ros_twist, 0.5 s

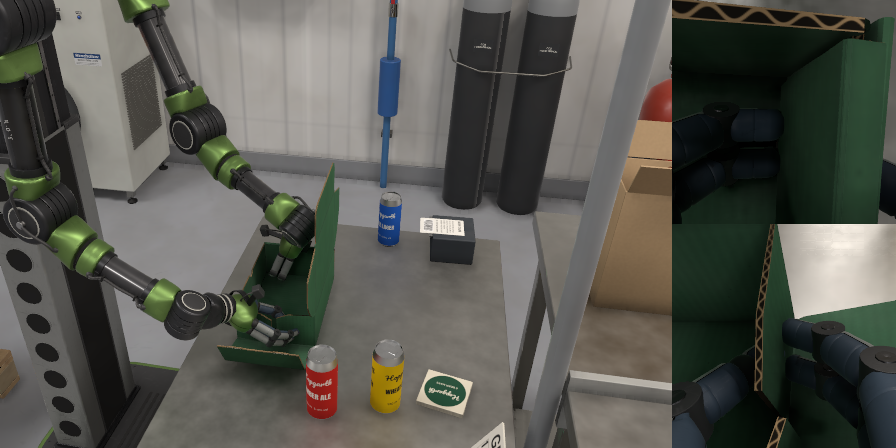R 513 -141 39, 84 20 -51, 18 -98 -8, 0, tips 0 -8 145, 12 6 146, -12 6 145. L 417 107 8, -38 8 -92, 1 100 9, 5, tips 0 14 128, 12 -8 128, -12 -8 128. Base. Camera 797 -1140 943, -16 84 -52, 98 19 1

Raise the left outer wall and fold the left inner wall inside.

right_twist: {linear: {x: 0.002, y: 0.000, z: -0.002}, angular: {x: 0.00, y: 0.00, z: 0.00}}
right_gripper: {position: 0.000}
right_thumb: {thumb_x: 0.000, thumb_y: 0.000, thumb_z: 0.000}
right_index: {index_x: 0.000, index_y: 0.000, index_z: 0.000}
right_middle: {middle_x: 0.000, middle_y: 0.000, middle_z: 0.000}
left_twist: {linear: {x: 0.002, y: -0.002, z: 0.034}, angular: {x: -0.08, y: 0.00, z: 0.04}}
left_gripper: {position: 0.000}
left_thumb: {thumb_x: 0.000, thumb_y: 0.000, thumb_z: 0.000}
left_index: {index_x: 0.000, index_y: 0.000, index_z: 0.000}
left_middle: {middle_x: 0.000, middle_y: 0.002, middle_z: 0.000}
cmd_vel: {linear: {x: 0.000, y: 0.000}, angular: {z: 0.000}}
